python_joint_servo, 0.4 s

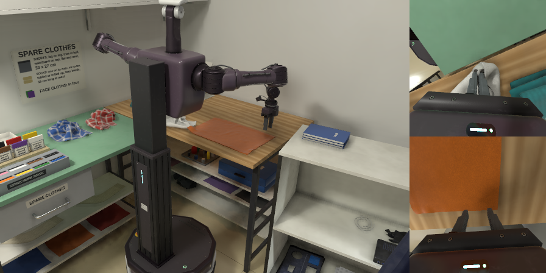R joints 91 34 -109 72 -75 8 38, 555 -234 880, -6 0 -100, 100 1 -6, 44. L joints 40 108 -72 132 -58 -9 86, 242 404 874, -1 0 -100, 47 88 -1, 3. Torso joints 748. Base. Camera -1022 -1108 1661, 69 58 -43, 66 -76 2
right.servo_j([1.585, 0.587, -1.899, 1.253, -1.310, 0.143, 0.668])
right.gripper.move(0.044)
left.servo_j([0.691, 1.887, -1.248, 2.310, -1.014, -0.153, 1.502])
left.gripper.move(0.003)
torso.move(0.748)
base.move(0.000, 0.000, 0.000)

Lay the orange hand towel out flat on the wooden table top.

right.servo_j([1.585, 0.589, -1.898, 1.256, -1.310, 0.142, 0.669])
left.servo_j([0.646, 1.791, -1.285, 2.222, -0.951, -0.213, 1.472])
left.gripper.move(0.022)
